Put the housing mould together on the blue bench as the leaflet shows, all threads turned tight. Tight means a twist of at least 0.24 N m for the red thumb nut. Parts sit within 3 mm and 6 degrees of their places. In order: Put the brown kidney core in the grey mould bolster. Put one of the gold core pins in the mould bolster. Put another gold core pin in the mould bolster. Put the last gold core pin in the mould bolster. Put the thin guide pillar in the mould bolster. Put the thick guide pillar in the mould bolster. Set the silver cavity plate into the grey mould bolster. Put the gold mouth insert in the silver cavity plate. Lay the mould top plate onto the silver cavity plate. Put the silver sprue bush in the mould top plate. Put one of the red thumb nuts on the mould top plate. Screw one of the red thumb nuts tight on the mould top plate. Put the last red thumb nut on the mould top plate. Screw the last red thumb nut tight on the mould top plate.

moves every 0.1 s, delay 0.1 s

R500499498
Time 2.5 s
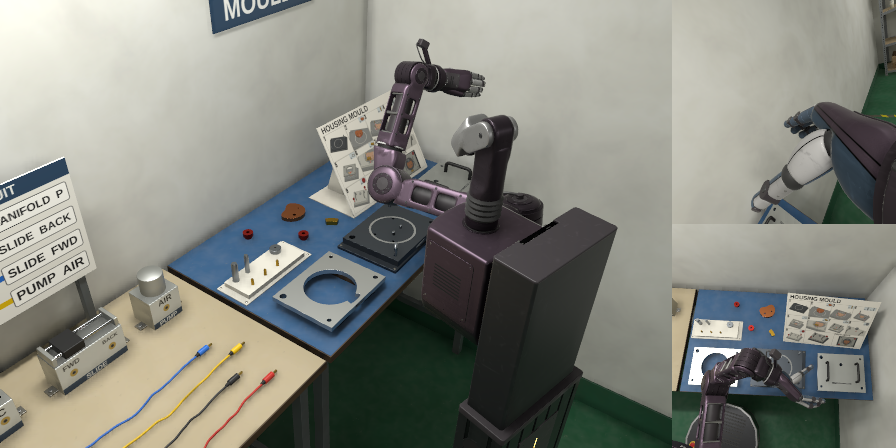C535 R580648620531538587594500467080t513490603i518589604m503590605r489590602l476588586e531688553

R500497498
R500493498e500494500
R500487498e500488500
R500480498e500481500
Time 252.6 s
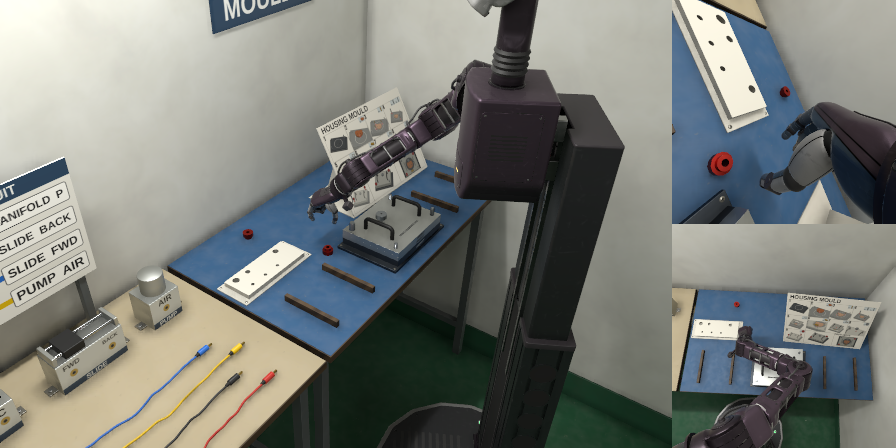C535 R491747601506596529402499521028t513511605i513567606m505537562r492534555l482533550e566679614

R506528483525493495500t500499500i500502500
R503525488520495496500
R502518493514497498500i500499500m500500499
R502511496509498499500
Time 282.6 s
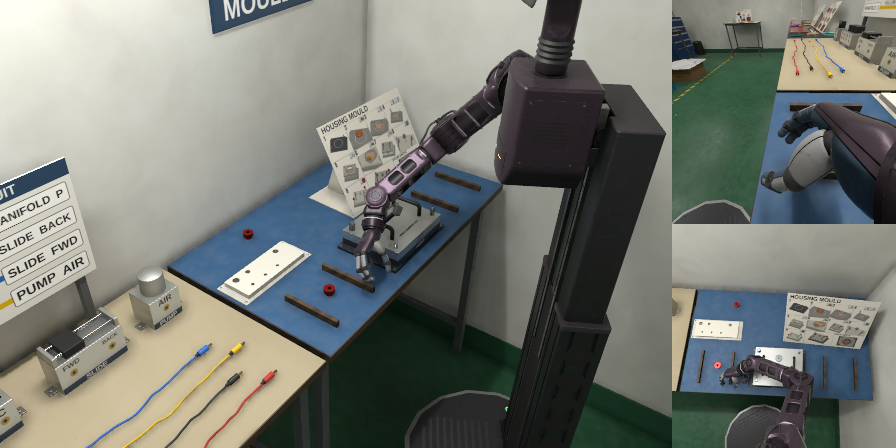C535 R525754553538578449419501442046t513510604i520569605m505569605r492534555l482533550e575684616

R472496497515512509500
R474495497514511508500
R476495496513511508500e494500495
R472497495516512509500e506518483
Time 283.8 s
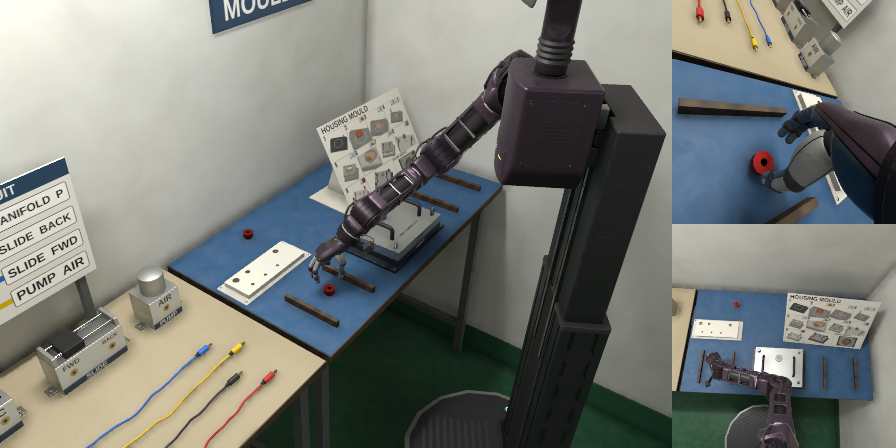C535 R494756552500600499401500485046t513510604i520569605m505569605r492534555l482533550e567691596

R501500499501500500500
hold
hold
R501502499
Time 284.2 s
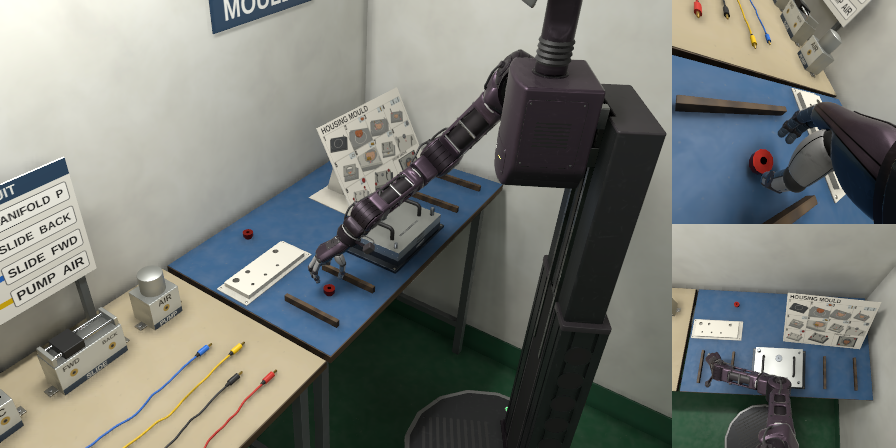C535 R494756552500600500401500485046t513510604i520569605m505569605r492534555l482533550e567691596

R501506499
R501512499
R501516499
R501517499
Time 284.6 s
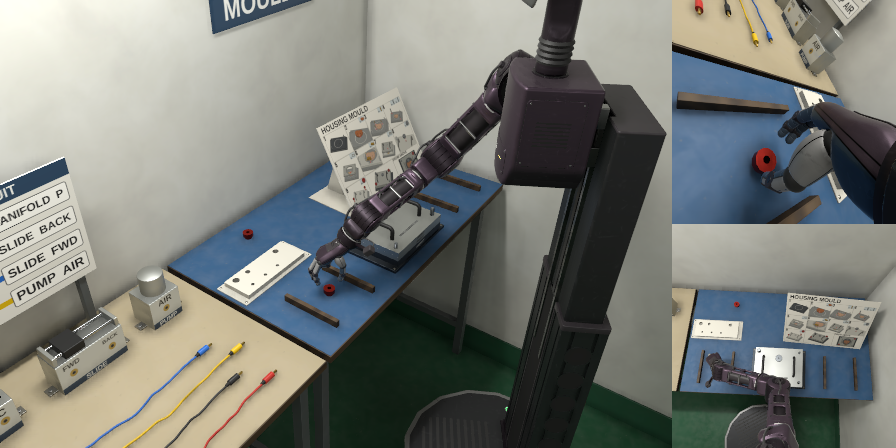C535 R494759552500600500401500485046t513510604i520569605m505569605r492534555l482533550e568692594

R501516499
R501512499
R500507499
R500503499
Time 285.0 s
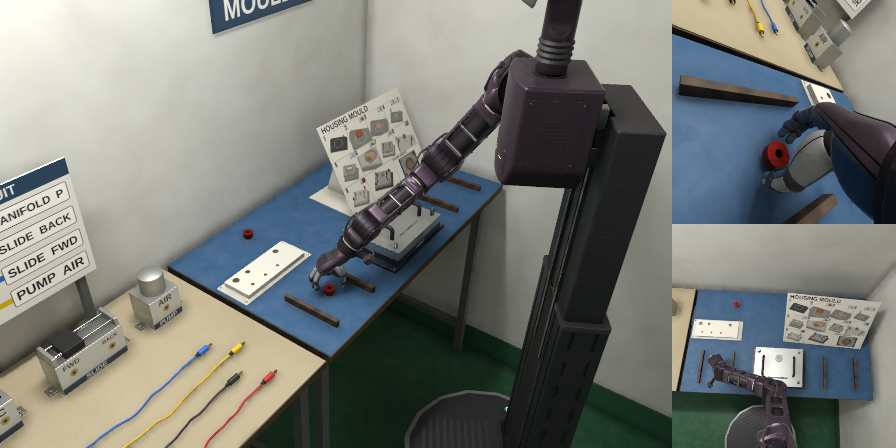C535 R494765552500600500401500485046t513510604i520569605m505569605r492534555l482533550e567693591

hold
hold
Rt500505500i500495500m500495500
hold
Rt500505500i500495500m500495500
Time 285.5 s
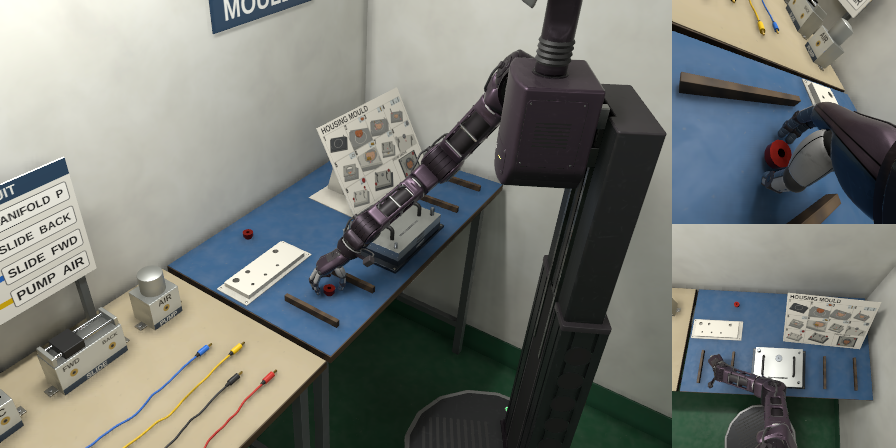C535 R494766552500600500401500485041t513512605i520566605m505566605r492534555l482533550e567693591

Rt500504500i500495500m500495500
Rt500504500i500495500m500495500
Rt500504500i500495500m500495500
Rt500504500i500495500m500495500
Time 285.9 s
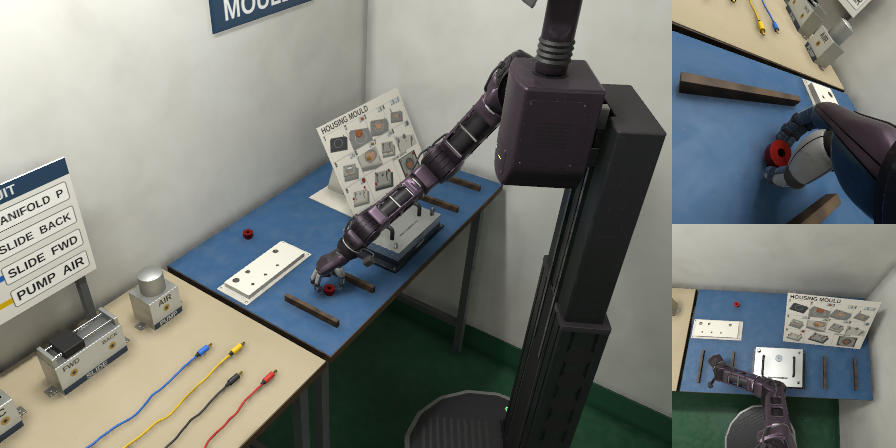C535 R494766552500600500401500485030t513517605i520560605m505560605r492534555l482533550e567693591

Rt500504500i500495500m500495500
Rt500504499i500498499m500498499
Rt502521494i499491497m500491496r500500498l500500498
Rt504536484i498484494m500484492
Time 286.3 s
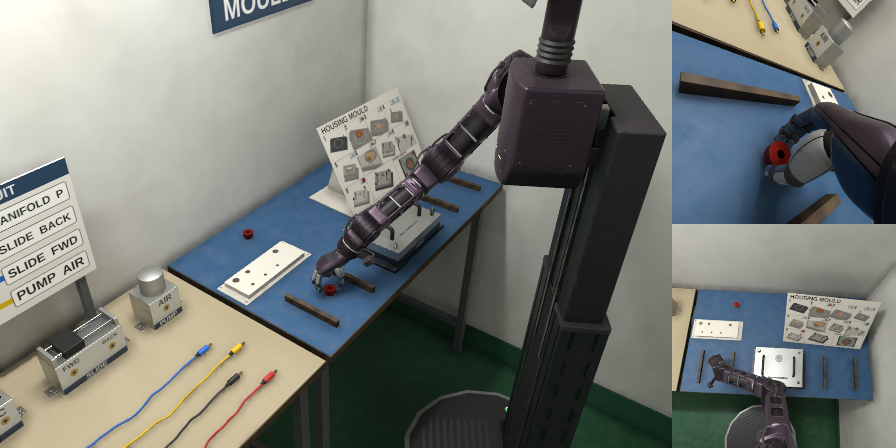C535 R494766552500600500401500485025t513519604i520557605m505557605r492534555l482533550e567693591

Rt505541479i497480493m499481491r500500497l501500498
R501498499t504539480m499480491l501500498
R501494499i498479492m499479490r500500498
R503488501500499500500i499478492r500500498l500500498
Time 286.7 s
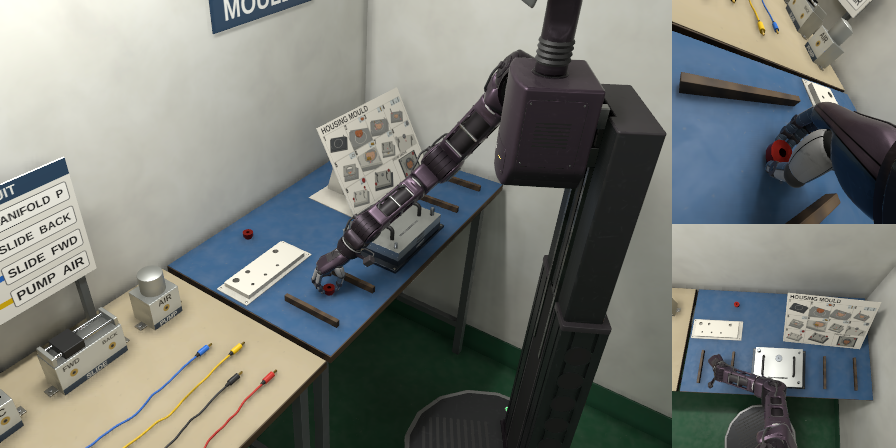C535 R494765552500600500401500485021t514523604i519557605m502557605r492534552l483533547e568693592

R507478504500496500500m502478490r500500498l500500498
R514471508500493500500
R522466514500490500500t502536481m506478489r500500498l500501498e511485542
R530466519500488500500e515480548
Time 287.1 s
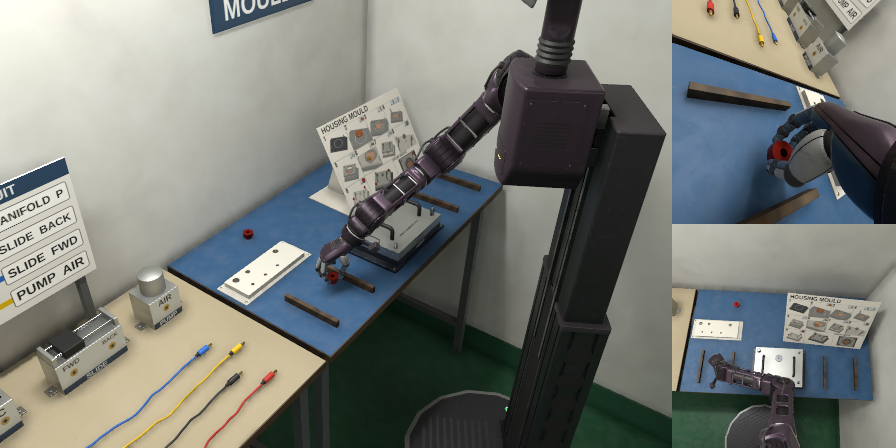C535 R500754556500600500403500477018t514524603i522553604m501557605r492534550l482533545e571690603

R536470524500487499500
R541478526500487499500i495483493r500501498l500501499
R543485528500487499500
R545490529500487499500
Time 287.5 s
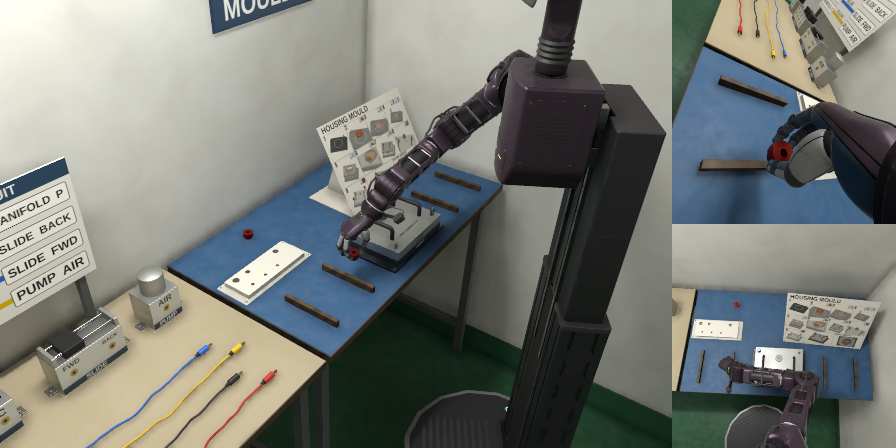C535 R515744567500600501408500460019t513523604i520554605m502557605r492535548l482534543e581680622

R546496530500487499500
R544500530500487500500m502477488r499501499l500501499
R541504527500488500500
R534506523499490500500
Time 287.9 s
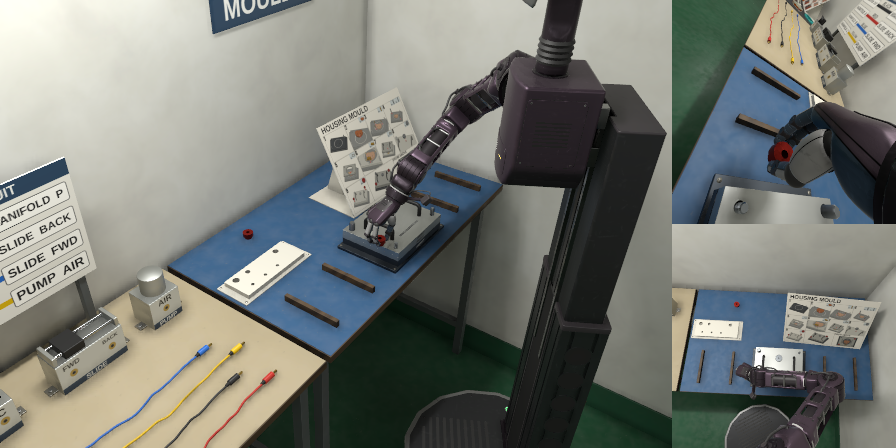C535 R533744579499600501417500444020t512523604i520554605m506558605r491536547l482535543e593669635

R524506516500493499500
R515505510500496499500
hold
hold
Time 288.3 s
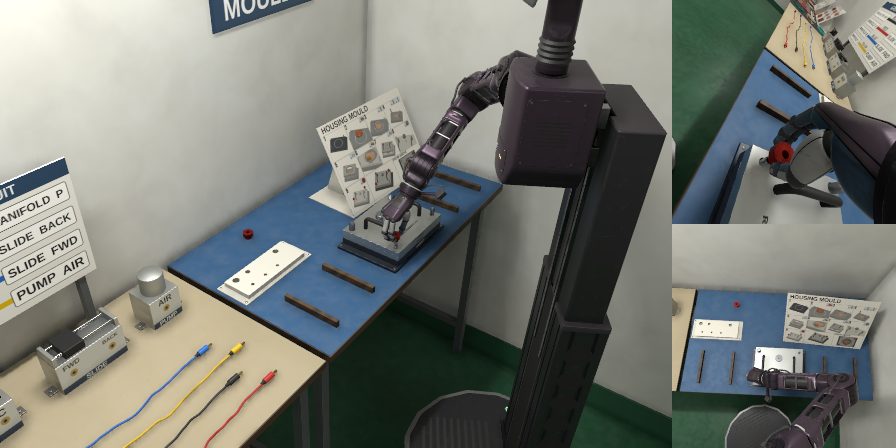C535 R540746584500600500421500439020t508523603i520553605m507558606r491536547l482536542e596664638

Rt509537481
R500500499
R501500499
R502500498500500502500t511537481
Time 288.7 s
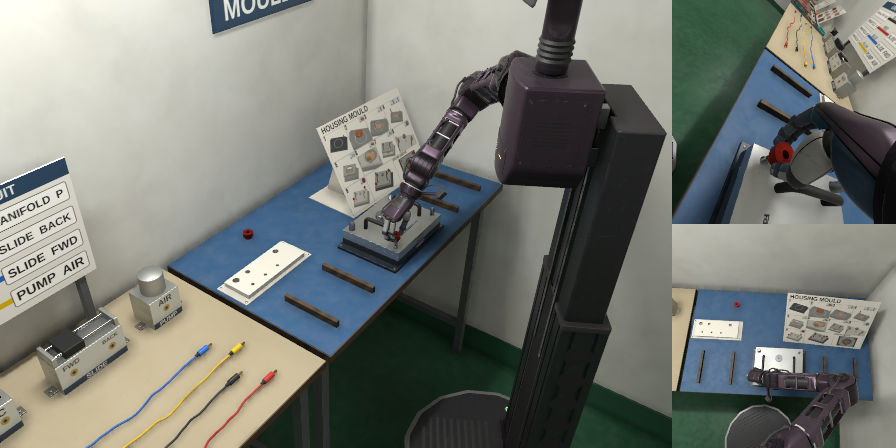C535 R541746584500600500421500439020t508523603i520553604m507558606r491536547l482536542e596664638

R502501497499500503500
R503501497499500504500
R502501497t509533485i498486495m497479490r500501500
R501500498500500502500t507527489i498489496m497482492
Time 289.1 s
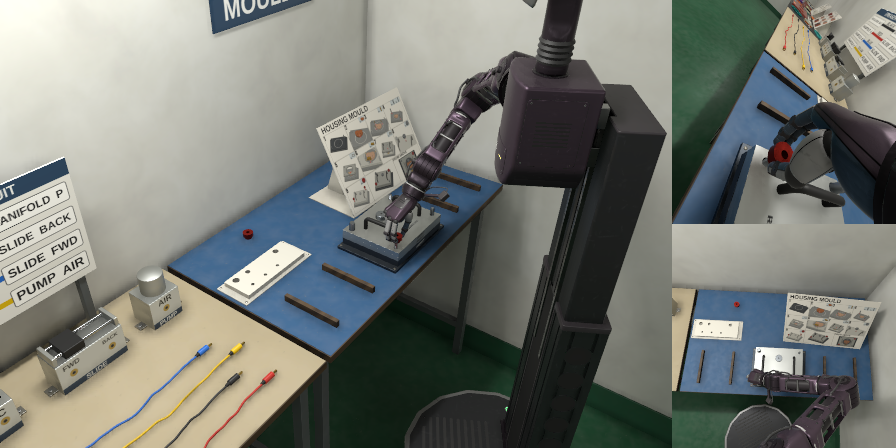C535 R541746583496600499421496439020t512523604i520553605m507558605r491536547l482536542e598665638

hold
Ri497488495
R500500499t500527489i497487495
hold
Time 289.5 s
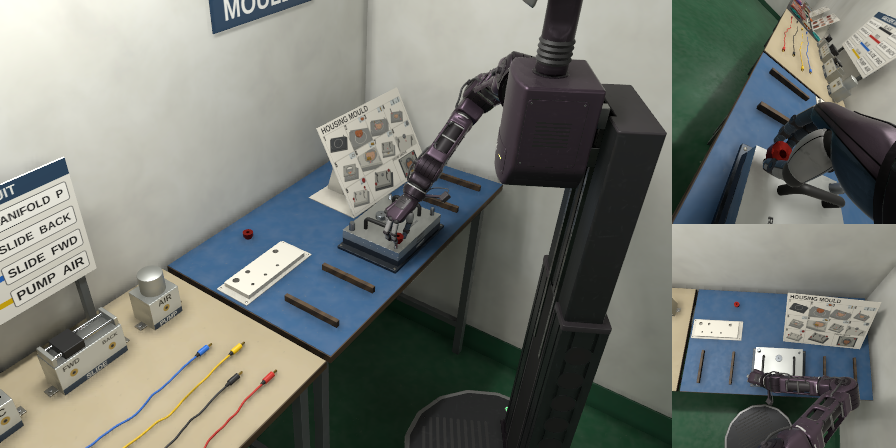C535 R541746583495600499421495439020t518522604i519555605m504556605r491536547l482536542e599665637

R499500499500500499500
R498500500499500498500t498527490m501485493
R497501500499500497500
R498502500499500497500t498529488i499486495m501484492
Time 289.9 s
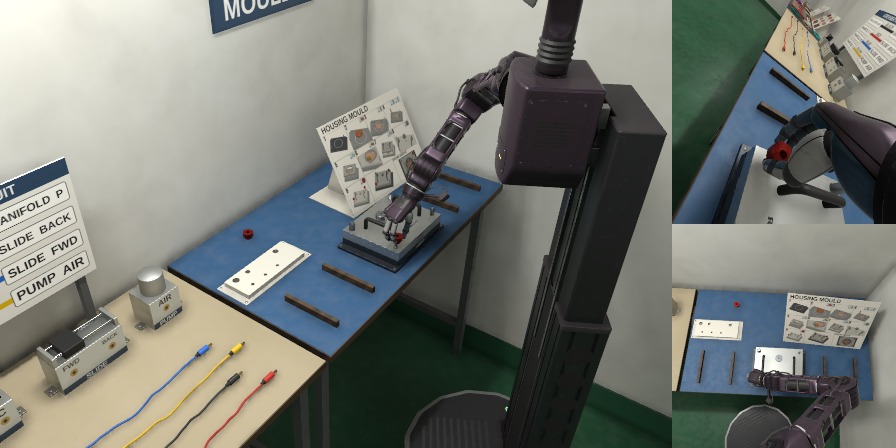C535 R541746583497600498421496439020t516522604i519555605m504556605r491536547l482536542e598665637

R498502500
R499502499500500499500t499531487m501483492
R500503499i498486495
R500504499t501532486m500482491
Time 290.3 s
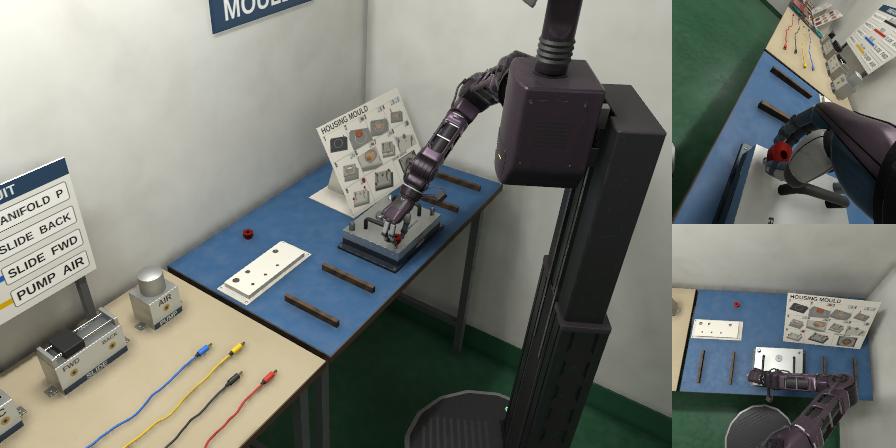C535 R540747583499600498421498439021t513522604i520554604m506557605r491536547l482536542e596665637

Rt503534484i497485494m499480490
R500504500t504537481i497483493m498478489
Rt504538480
hold
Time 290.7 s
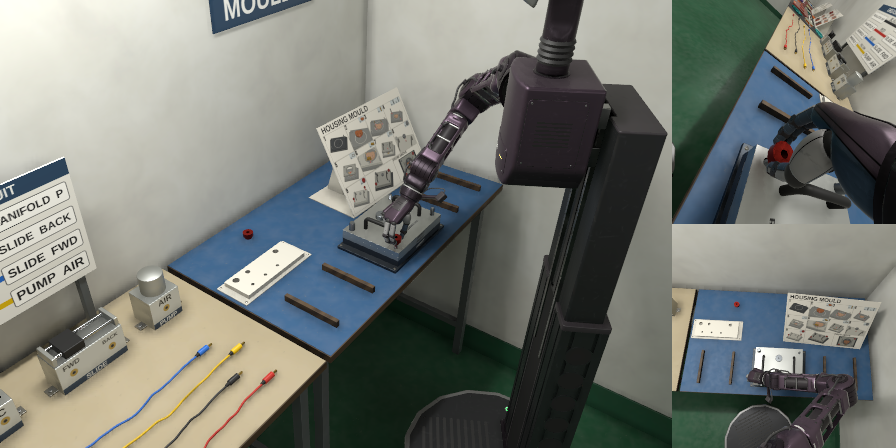C535 R540748583499600497421498439020t512522604i521553604m509557605r491536547l482536542e596665637

Rt506538480
hold
R500503500
R500502500
R500501500
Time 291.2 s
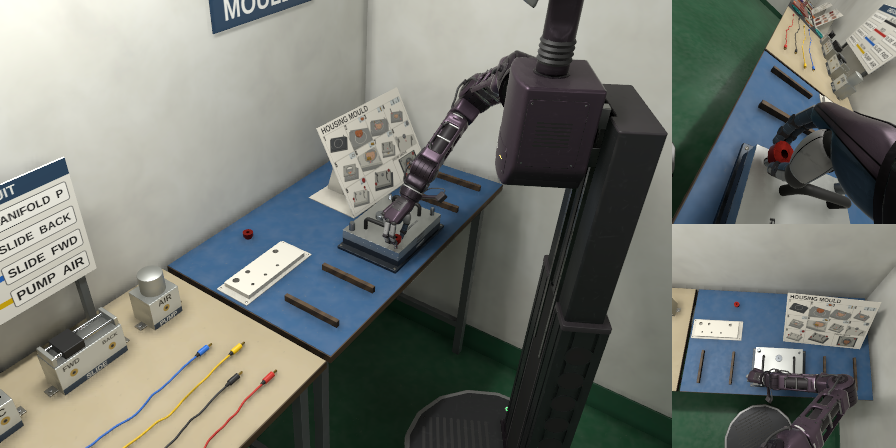C535 R540748583499600498421498439020t511522604i521553604m509558605r491536547l482536542e596665637

R500498500
R500497500t508538480m495477489
R500496499
hold
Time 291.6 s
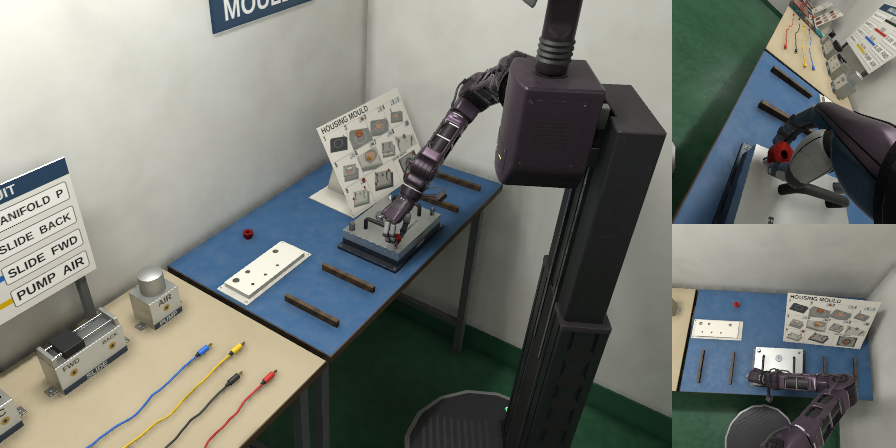C535 R540747583499600498421498439020t511522604i521553604m510557605r491536547l482536542e596664638

hold
Rt509539479m493477488
hold
hold
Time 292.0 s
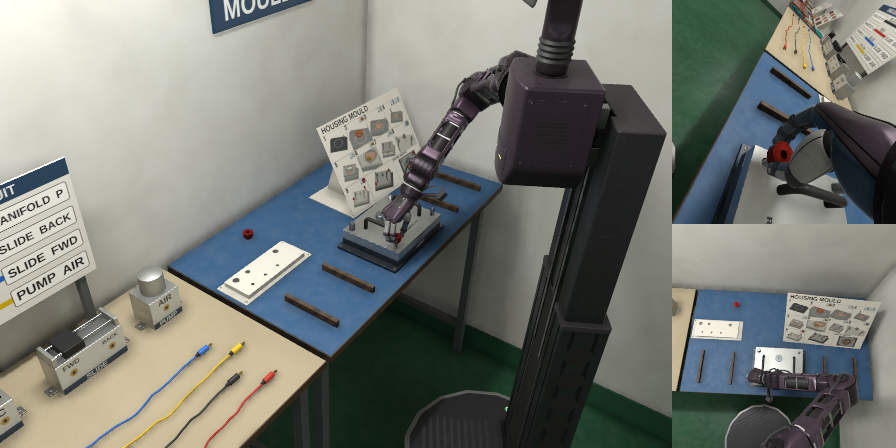C535 R540746583499600498421498439020t513522604i521553604m510557605r491536547l482536542e596664638

R500500499501500500500
R501500498503500501500
R501501498504500501500
R501502498
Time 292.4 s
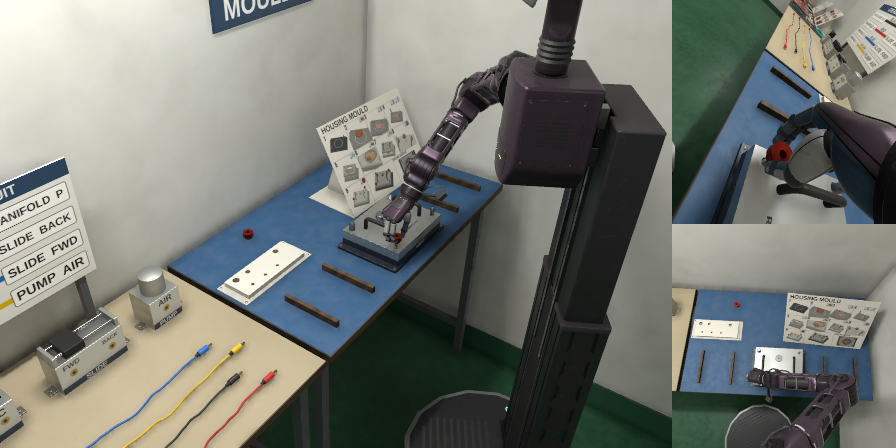C535 R541747583499600500421499439020t515522604i521553604m510557604r491536547l482536542e597665637

R500503499
R500504499501500500500
R500504499
hold
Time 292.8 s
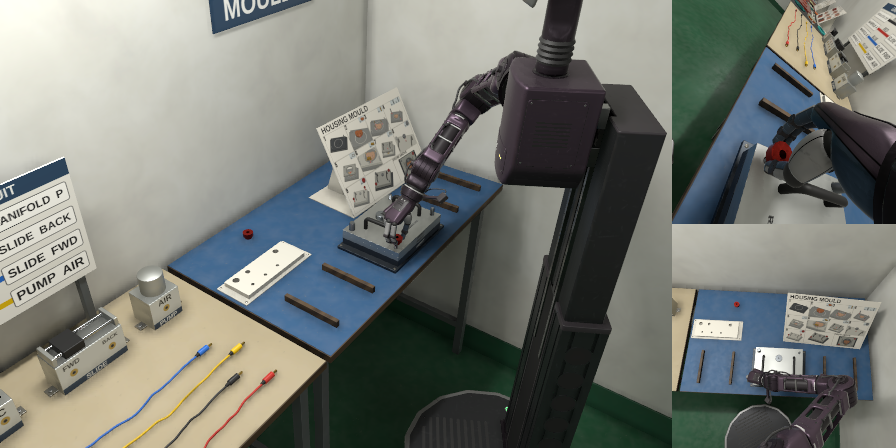C535 R541748583498600502421500439020t515521604i521553604m509557604r491536547l482536542e597666637

R500501499
Rt507540478i496485494
hold
hold
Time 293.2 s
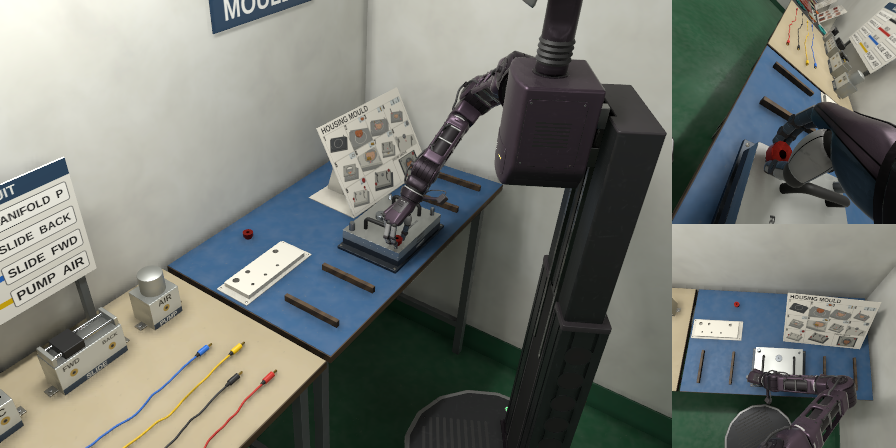C535 R541748583498600502421500439020t517522604i521553604m509556604r491536547l482536542e597667636

R501501499
R501502499t502539479i497483494
R501503499500504500500
R501504498500510500500
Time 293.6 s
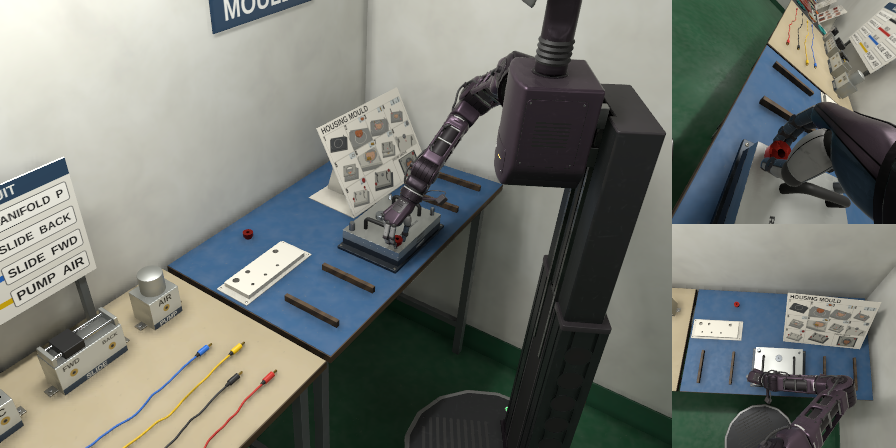C535 R540749583498600502421500439020t520522604i521554605m508555604r491536547l482536542e597667636

R501503497500521500500
R501502497500531500500t499539479m496479490e523523485
R501501498500538500500
R500501498500540500500
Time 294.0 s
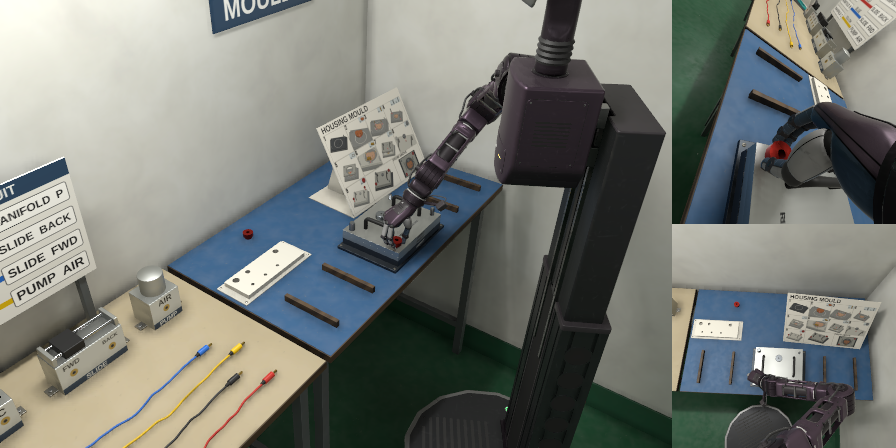C535 R540750583499600502405500467019t519523604i521554605m504555604r491536547l482536542e606676631

R499501499500540500500t499538480m502482492
R499500500500540500500t497535481m504481491
R499500500501541500500
R498500500501539500500t496533482i496484493m505480489e506527463
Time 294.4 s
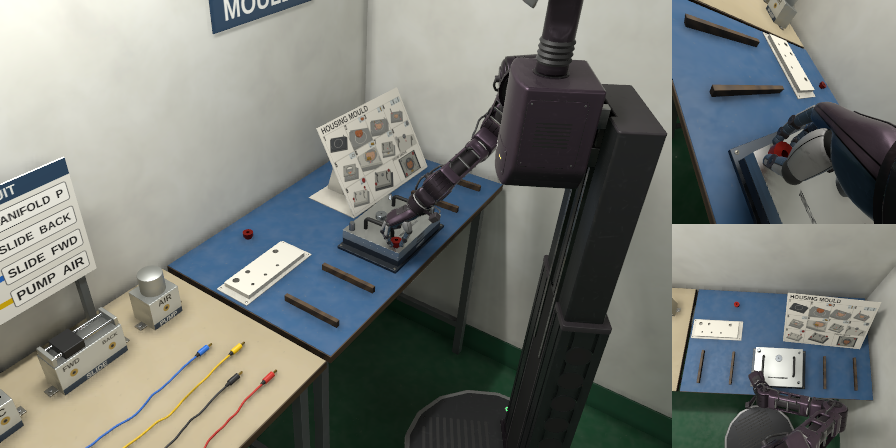C535 R540750583501600502403500522014t520527603i521553605m498555604r491536547l482536542e613688617

R499500500501532500500t494530485i496486494m506481490
R499500500500522500500t492524490i497489496m504482492e503516474
R500500501501512500500t494528486i497488495m497478490
Rt497532483i498487494m496477489
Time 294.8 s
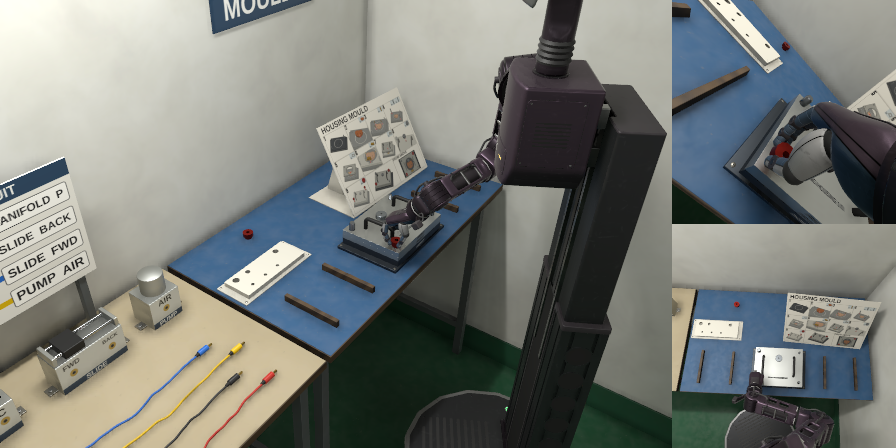C535 R539750582501600501419500559016t516525604i519552604m507558605r491536547l482536542e614695606

Rt498534482i498487495m499476488
R503500503500500499500t498535481i498486495m502473486
Rt497535481m500474487
Rt496535481
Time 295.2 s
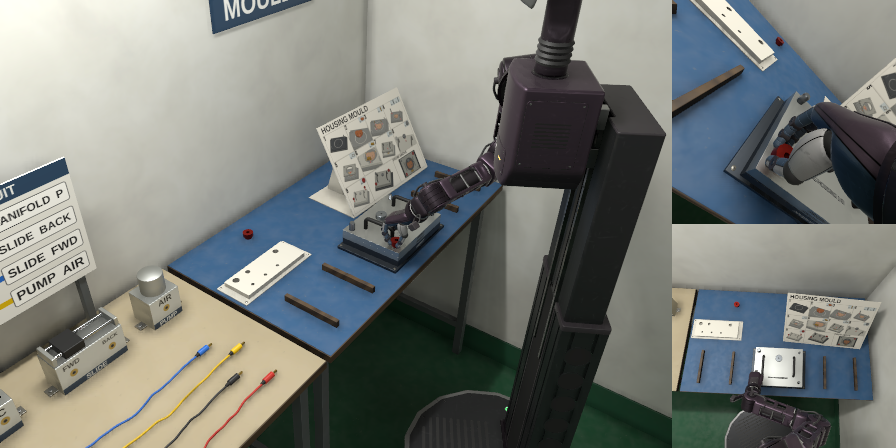C535 R539750582501600502420500560014t517527603i519550604m506557605r491536547l482536542e613696606

Rt497528487i499490496m499480491
Rt498510497i500497499m500493498
Rt500499500i500501500m501501500
Rt500497500i499503500m500503500
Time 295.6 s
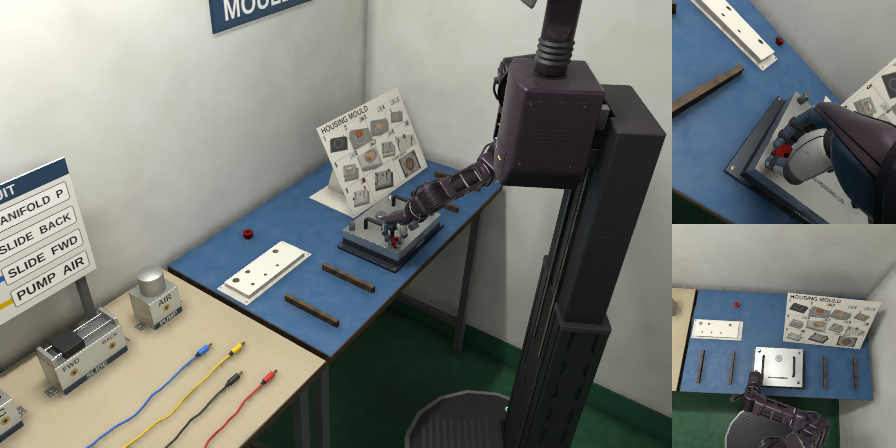C535 R539750582501600502420500561016t518525604i520550604m506557606r491536547l482536542e613695606

Rt499496499i500505500m500504499
Rt496486500i500515500m500513499r500498502l500499503
Rt494484500i500517500r500499502l501497504
Rt494486500i500515500m500505500r500498505l501498505
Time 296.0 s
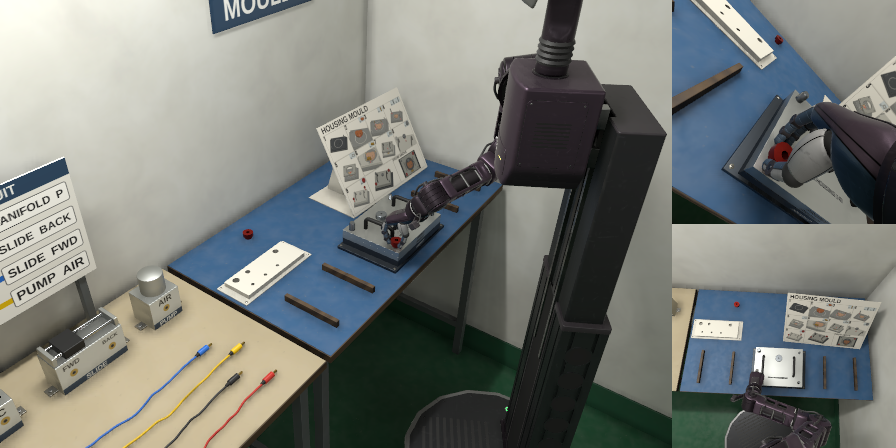C535 R540750583502600502420500561035t516516604i520561605m506567605r491535548l482535544e614695606

Rt497497500i500504500m499499500r500499503l500500502
Rt499502501i500498501l500500501
Rr500500502l500500501
Rm500499500
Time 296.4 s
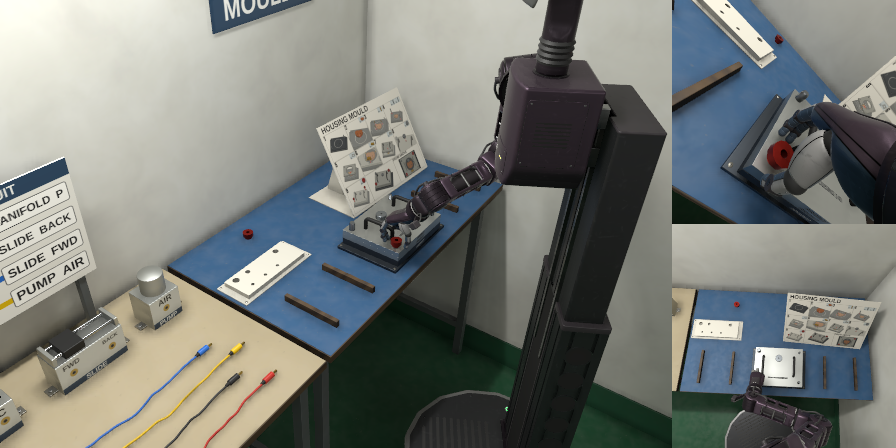C535 R540750583502600502420500560046t512509604i520569605m505568605r492534552l482533547e614695606

R500499499l500500501
R500496499r500500502l500500501e503500498
R500492500500499501500l500500501e506500497
R500489501501495502500r500500502e510498500
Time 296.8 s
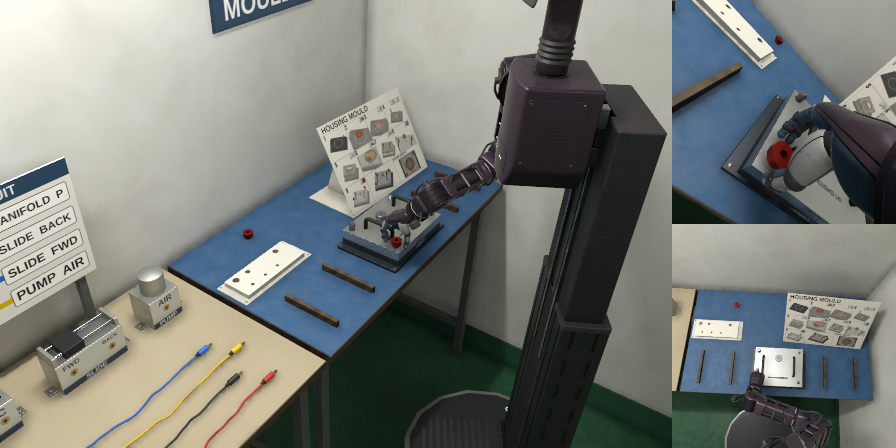C535 R540749583502600502420500560044t512510605i520568606m505568605r492534554l482533549e615695606

R500488503502490505500l501500501
R501491505503483508500
R502495508503477511500
R503498509503475512500
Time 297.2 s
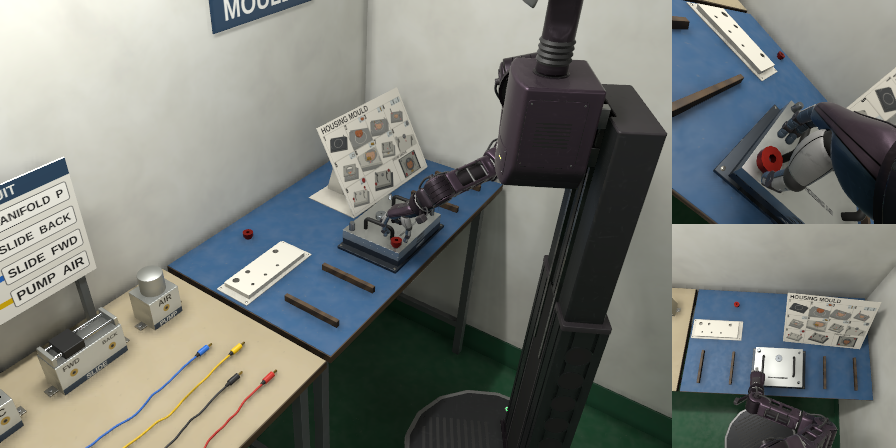C535 R540745585493600504411491545044t512510605i520568606m505568605r492534555l482533550e620690613

R503499508503475512500
R502500506503480510500
R501500503502486507500
R500500501
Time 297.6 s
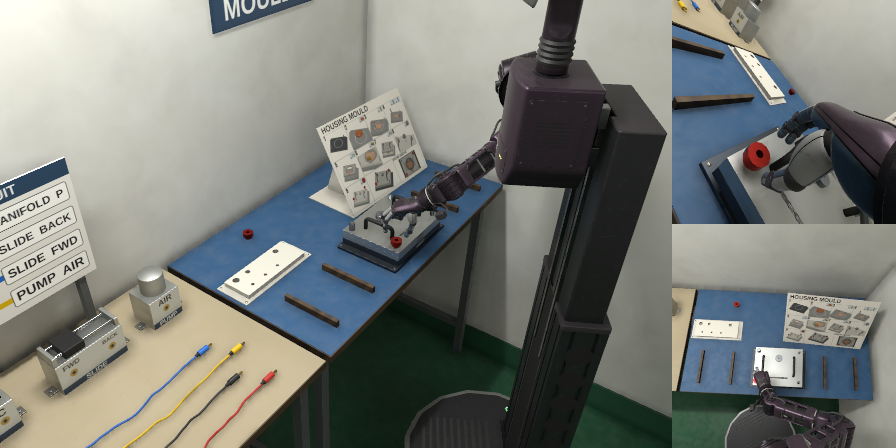C535 R541745588476597504404476515044t512510605i520568606m505568605r492534555l482533550e624682621

R500500500500498501500
hold
hold
hold
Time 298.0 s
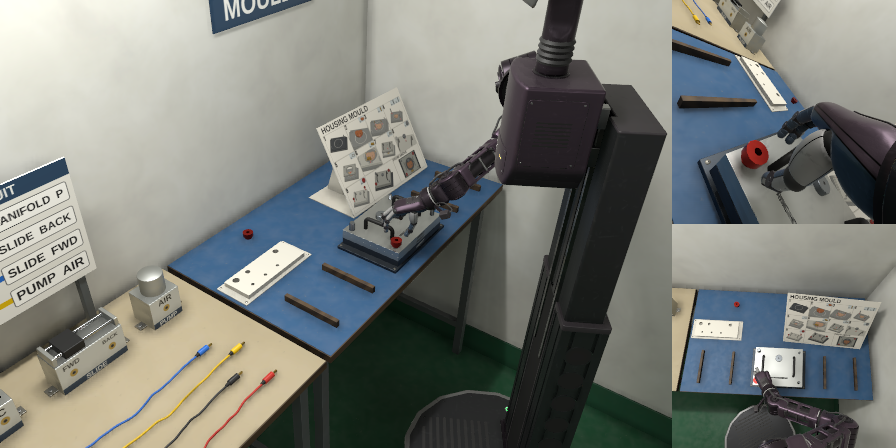C535 R541745589474597503404474511044t512510605i520568606m505568605r492534555l482533550e624681622

hold
hold
R498500499
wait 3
Rt504502500i501503500m500501501
Rt526516498i501516498m500508501r500499506l500500501
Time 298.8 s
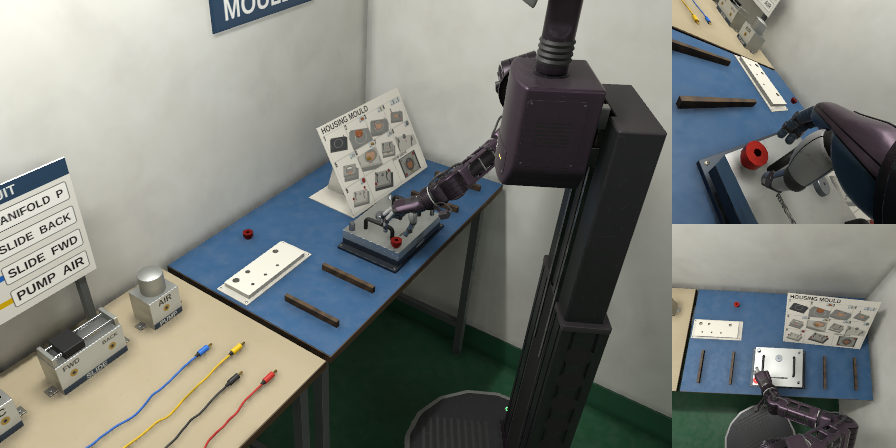C535 R540745589474597503404474511044t513511605i520568606m505568605r492534555l482533550e624681622

Rt543535488i502536490m500526501r499506527l499500514
Rt541551473i502540484m499550488r495540544l494517533
Rt516558463i501534480m499546484r494577527l485552531
Rt491547467r495576501l485565510
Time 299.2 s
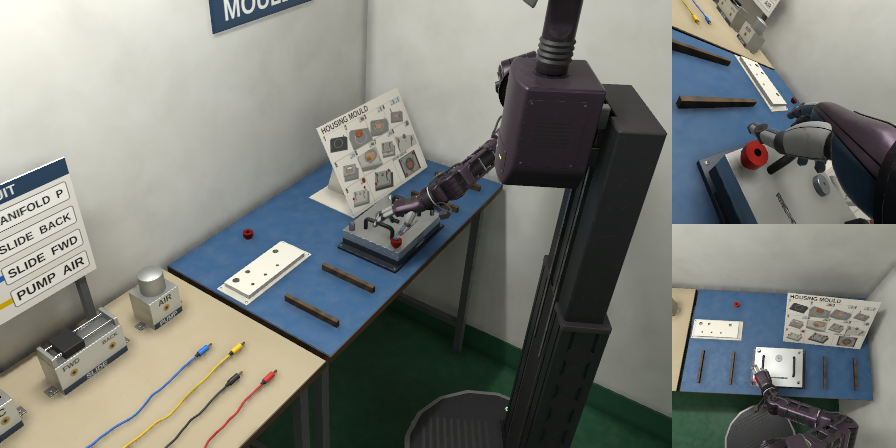C535 R540745589474597503404474511040t563560581i522611591m505615598r488571601l477550584e624681621

Rt486526482i500508492r498547485l488549492
Rt492507496i499500500m499501499r500515490l496518491
Rt498494505i495481515m499482510r500496503l498504497
Rt495482511i492454524m499443512r502461514l502484509
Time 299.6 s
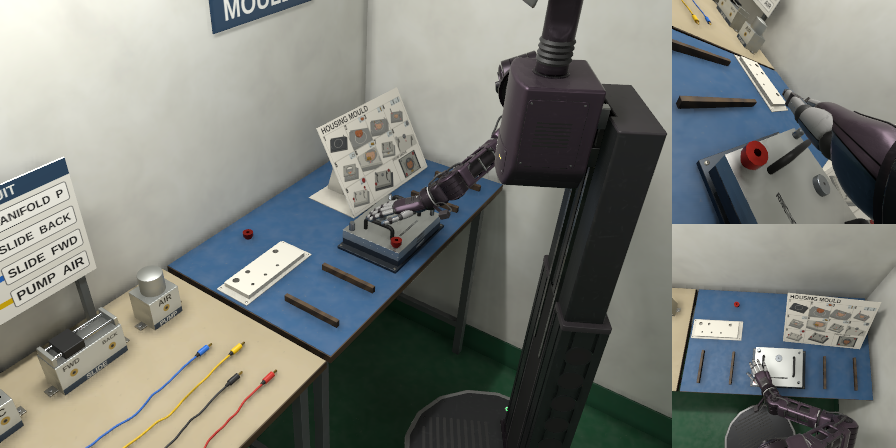C535 R540745589474597503404474511020t550584565i520614588m504619595r486615588l466597577e624681621

Rt486471510i494432518m501420484r505427497l510450505
Rt475464501i498441506m502436462r506429466l514439483
Rt476470495i500465498m502470462r503458459l511455466
Rt483480495m501494481l507484469
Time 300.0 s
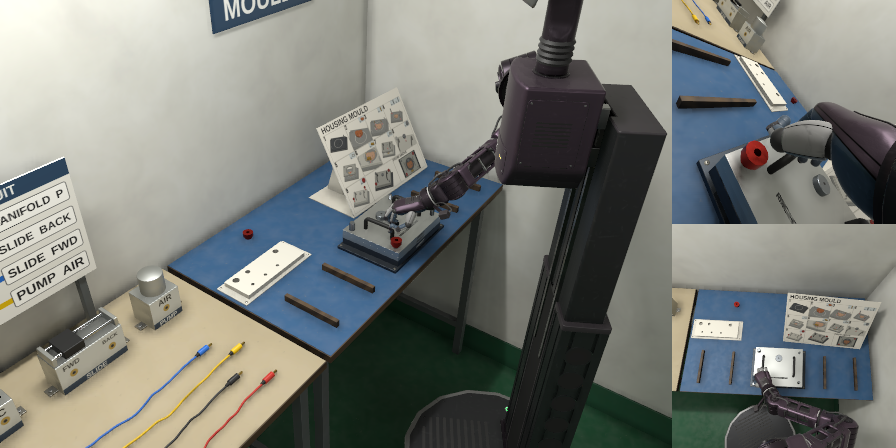C535 R540745589474597503404474511000t527548572i514545606m505537569r491534567l478535566e624681621

Rt492490496i500496499m500499493l503498485
Rt495498497r500500495
R499503500t498499498m500500499l501500498
R500508500t499499499r500501497
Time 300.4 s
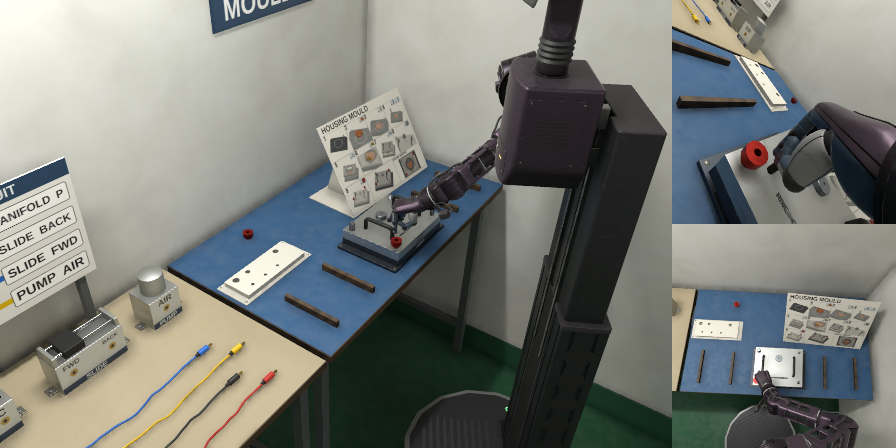C535 R540745589474597503404474511000t518538569i514541605m505536562r491533557l481533551e624681621

R500512500t499499499l500500499
R500513499i500499500e499505495
R503511496t500500499e501504495
R510507489e507503493
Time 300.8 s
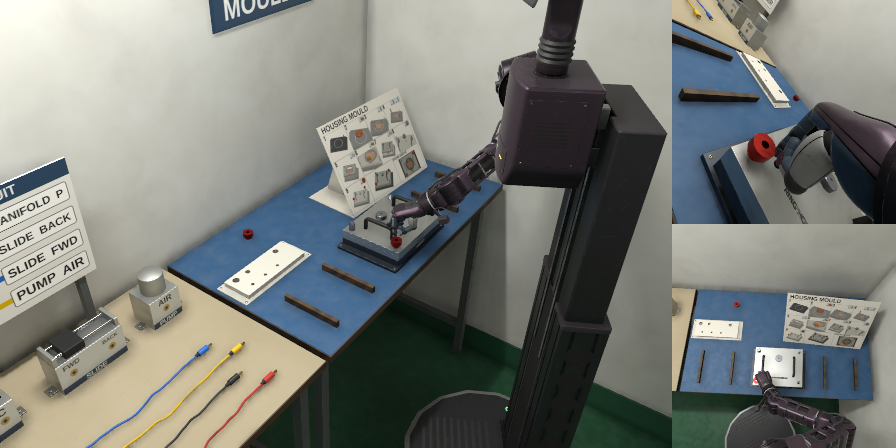C535 R541750589474597503404474511000t518537568i514542605m505537563r492534556l481533550e624683619

R511504481
R507502471i501497499
R498502466i501492498
R489502463i502486497
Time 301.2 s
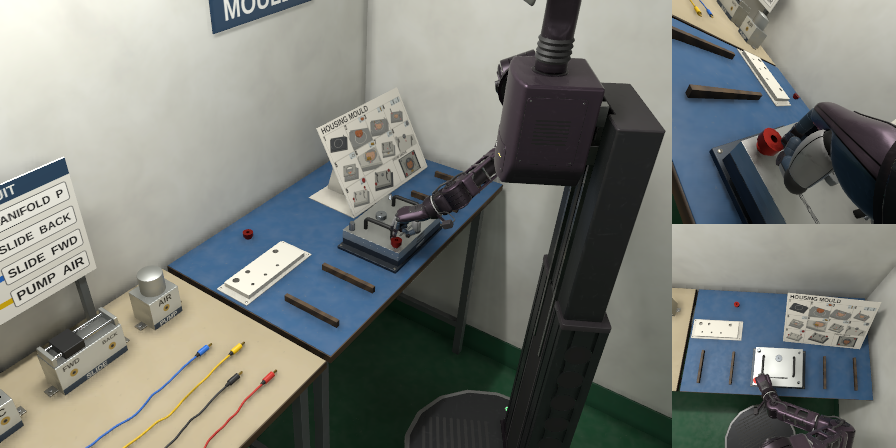C535 R542750584474596503404473512000t518537568i511562608m505537563r492534556l481533550e626687615

R487501478i504476496
R487499502i502488497
R492500519i501496499
R497500526i500501500
